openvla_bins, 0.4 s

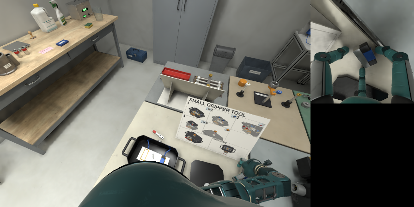R 479 395 715, 0 62 78, -15 77 -62, 75, tips 0 -46 153, 39 23 153, -40 23 153. Base. Head -12 52. Camera 824, 0 -62 -79

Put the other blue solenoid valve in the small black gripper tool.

128 129 129 128 128 128 111 128 133 128 124 125 128 132 126 128 128 128 128 128 128
